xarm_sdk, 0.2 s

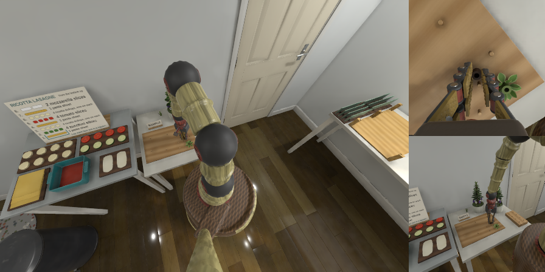R 431 -238 36, 1 0 -100, -98 -21 -1, 15. Base. Camera 12 131 959, 27 -43 -86, -84 -54 0
arm.set_servo_cartesian([431.2, -237.7, 35.8, -179.6, -0.2, -78.1])
arm.set_gripper_position(95)
base.move(0.0, 0.0, 0.0)

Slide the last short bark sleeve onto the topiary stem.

arm.set_servo_cartesian([431.1, -237.6, 42.4, -179.5, -0.2, -78.1])
arm.set_gripper_position(65)
base.move(0.0, -0.1, 0.0)
